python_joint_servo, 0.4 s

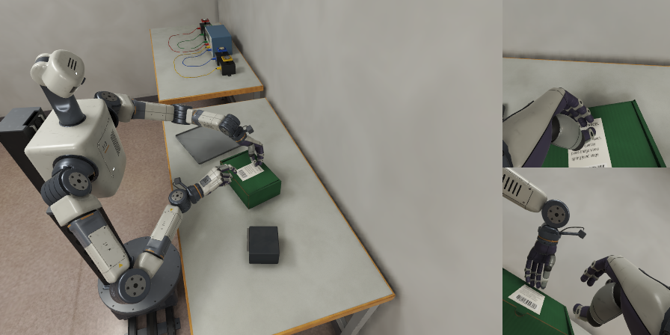R joints 33 40 -63 122 -45 -41 86, 545 -27 982, 78 38 -50, 44 24 87, 40, tips 15 20 124, 24 74 125, 7 75 125, -10 41 66, -21 40 59. L joints 59 28 -56 88 38 -78 96, 673 105 923, 12 -50 -85, -79 -57 23, 7, tips 15 -36 124, 21 -57 125, 4 -58 125, -11 -77 125, -27 -60 110. Torso joints 683. Base. Camera 538 -846 1807, 8 72 -69, 99 -11 0
right.servo_j([0.569, 0.700, -1.105, 2.126, -0.783, -0.718, 1.493])
right.gripper.move(0.040)
right.move_thumb(0.015, 0.020, 0.124)
right.move_index(0.024, 0.074, 0.125)
right.move_middle(0.007, 0.075, 0.125)
right.move_ring(-0.010, 0.041, 0.066)
right.move_little(-0.021, 0.040, 0.059)
left.servo_j([1.021, 0.497, -0.980, 1.542, 0.667, -1.365, 1.668])
left.gripper.move(0.007)
left.move_thumb(0.015, -0.036, 0.124)
left.move_index(0.021, -0.057, 0.125)
left.move_middle(0.004, -0.058, 0.125)
left.move_ring(-0.011, -0.077, 0.125)
left.move_little(-0.027, -0.060, 0.110)
torso.move(0.683)
base.move(0.000, 0.000, 0.000)

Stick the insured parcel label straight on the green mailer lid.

right.servo_j([0.566, 0.702, -1.104, 2.129, -0.784, -0.719, 1.493])
right.move_thumb(0.015, 0.019, 0.124)
right.move_little(-0.022, 0.040, 0.059)
left.servo_j([1.051, 0.439, -0.979, 1.497, 0.681, -1.400, 1.674])
left.move_ring(-0.013, -0.057, 0.121)
